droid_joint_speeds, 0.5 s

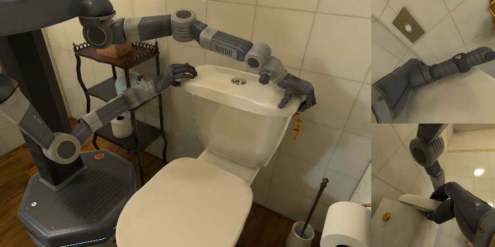R joints -45 32 -41 70 83 46 -64, 387 340 313, 69 69 -23, 28 5 96, 35, tips 15 21 125, 21 68 126, 4 74 125, -13 75 121, -28 73 109. L joints 34 92 -106 36 84 -30 25, 786 389 267, 29 6 -96, -94 -20 -29, 19, tips 122 -1 31, 19 -34 103, 5 -37 103, -10 -37 104, -28 -85 109. Torso joints 290. Camera 863 -426 736, -45 68 -58, 84 55 0

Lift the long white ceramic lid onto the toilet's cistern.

[0.00, -0.04, -0.01, 0.01, -0.03, 0.02, 0.02, 0.79, 0.000, 0.000, 0.000, 0.000, 0.004, 0.001, 0.000, 0.000, 0.000, 0.000, 0.000, 0.000, 0.000, 0.000, 0.000, 0.01, 0.01, -0.01, 0.02, -0.01, 0.00, 0.02, 0.79, 0.000, 0.000, 0.000, 0.000, 0.000, 0.000, 0.000, 0.000, 0.000, 0.000, 0.000, 0.000, 0.000, 0.000, 0.000, 0.001]
